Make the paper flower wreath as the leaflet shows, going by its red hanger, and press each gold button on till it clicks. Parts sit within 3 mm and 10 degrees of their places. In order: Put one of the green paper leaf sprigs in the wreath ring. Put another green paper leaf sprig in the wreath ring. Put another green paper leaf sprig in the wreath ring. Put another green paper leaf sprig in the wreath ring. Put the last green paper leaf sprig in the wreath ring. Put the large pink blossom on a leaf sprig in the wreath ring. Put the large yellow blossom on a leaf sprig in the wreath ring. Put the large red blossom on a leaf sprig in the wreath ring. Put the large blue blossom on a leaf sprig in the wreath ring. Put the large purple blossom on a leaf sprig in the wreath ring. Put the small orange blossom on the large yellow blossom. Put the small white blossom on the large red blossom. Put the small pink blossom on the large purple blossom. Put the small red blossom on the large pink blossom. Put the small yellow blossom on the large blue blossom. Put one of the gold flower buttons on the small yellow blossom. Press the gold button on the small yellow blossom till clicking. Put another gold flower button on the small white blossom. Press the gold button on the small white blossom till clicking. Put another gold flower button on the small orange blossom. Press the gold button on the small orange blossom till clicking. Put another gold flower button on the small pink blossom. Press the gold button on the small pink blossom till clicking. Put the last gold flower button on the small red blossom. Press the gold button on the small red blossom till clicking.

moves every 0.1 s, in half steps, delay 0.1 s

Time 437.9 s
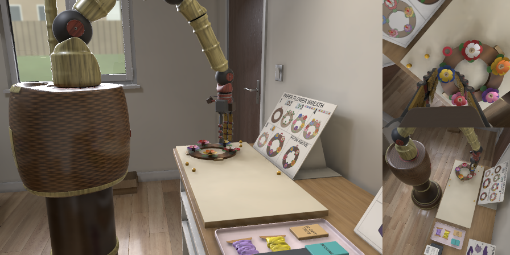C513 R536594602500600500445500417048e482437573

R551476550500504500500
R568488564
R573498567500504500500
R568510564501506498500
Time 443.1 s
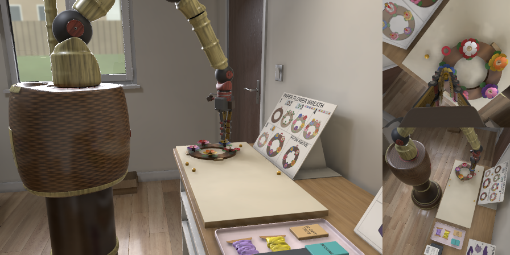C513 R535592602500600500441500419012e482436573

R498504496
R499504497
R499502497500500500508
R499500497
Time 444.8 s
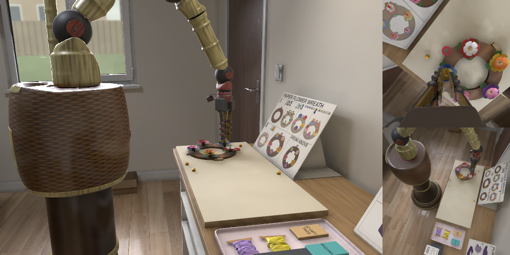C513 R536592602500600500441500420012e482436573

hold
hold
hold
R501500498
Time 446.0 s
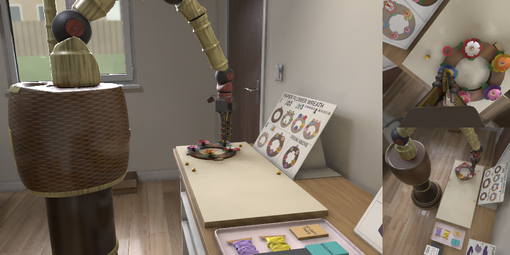C513 R536593603500600500441500419000e483438573

R499506497
R499494497
R506480499500500500520
R533472506
R561474511
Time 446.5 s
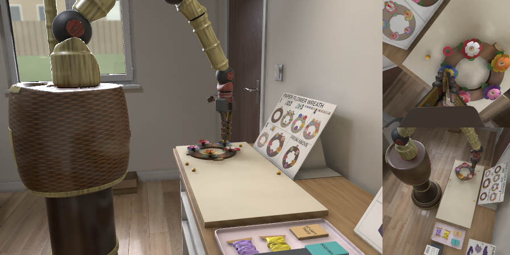C513 R537592603500600500441500419000e483437573

R577494512
R577516512
R552530509
R522532503
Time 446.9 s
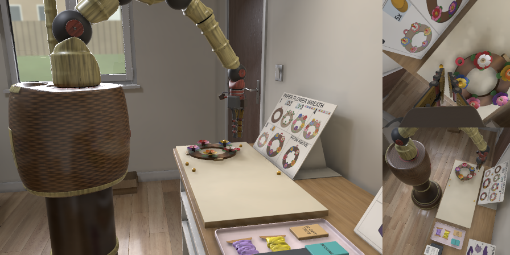C513 R552592606499600500441499420012e488445573

R503518499
R497502498
hold
R498498496
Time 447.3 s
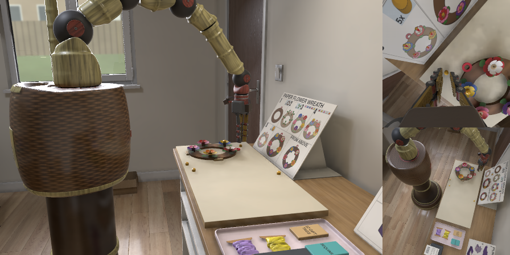C513 R555596607500600500441500420020e490450574

hold
hold
R499498497
R499506497
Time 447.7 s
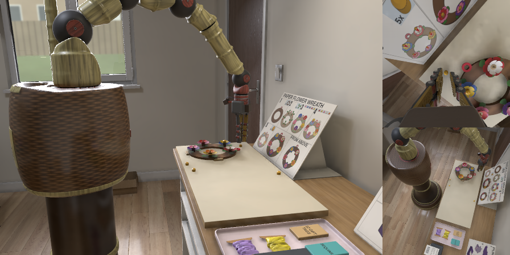C513 R555597607500600500441500420020e490450574

R499516497
R499520497
R499518497501500498490
hold
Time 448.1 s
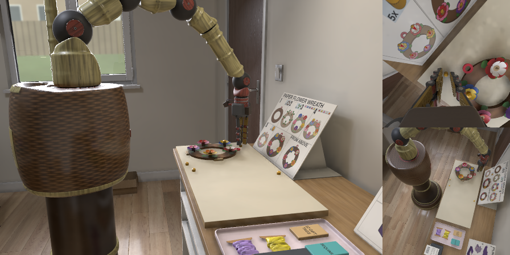C513 R555600607500600500441500420020e491453574

hold
hold
hold
R499498497
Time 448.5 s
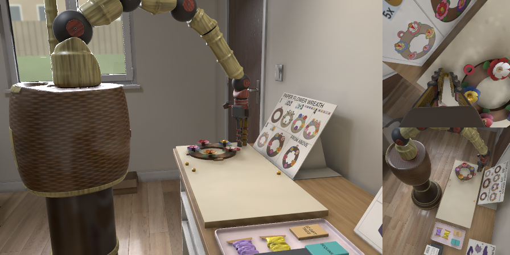C513 R555601606500600500441500420013e491454574

hold
hold
hold
R498492499
R498480499
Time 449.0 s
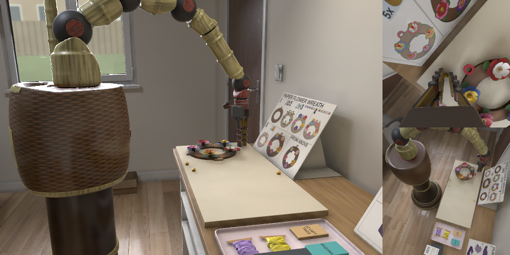C513 R555601606500600500441500419012e491454574

R498460496
R495440489
R484436470
R468452441
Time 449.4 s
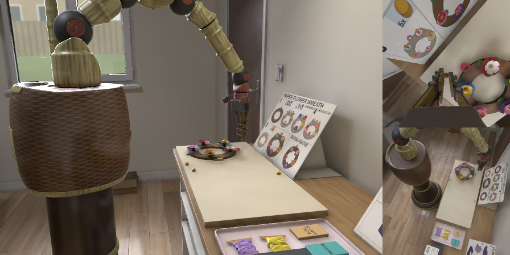C513 R555593605501600500441501419012e489448573

R457474419
R452490408
R454498412
R457504422
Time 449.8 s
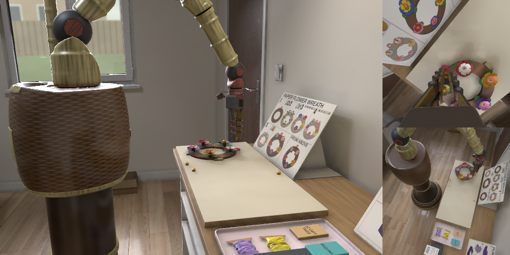C513 R545588588501600501441501419012e486435565

R469508440
R480516462
R490514483
R496508495
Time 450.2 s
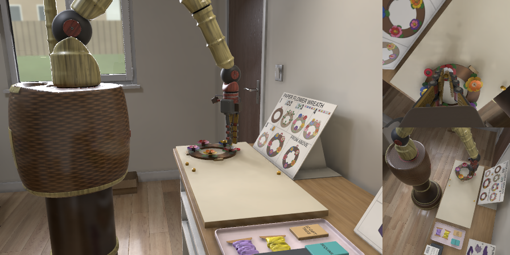C513 R540591577500600501441501419012e486433558

hold
hold
hold
hold
